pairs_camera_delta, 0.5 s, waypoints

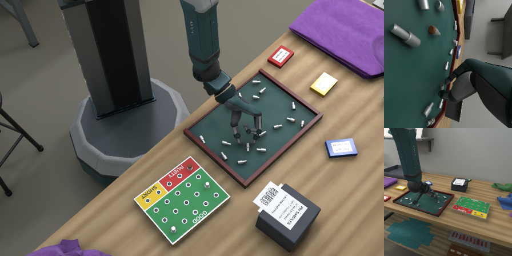R 157 35 1283, 2 98 20, 100 -2 0, 10, tips 16 29 124, 15 64 126, 6 44 74. Camera 1133, -1 -54 -84

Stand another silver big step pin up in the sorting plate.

position x=+0 y=+4 z=+7 rotation rx=+0.2 ry=+0.2 rz=+0.1 grip=-1 thumb thumb_x=+0 thumb_y=+0 thumb_z=+0 index index_x=+0 index_y=+0 index_z=+0 middle middle_x=+0 middle_y=+0 middle_z=+0
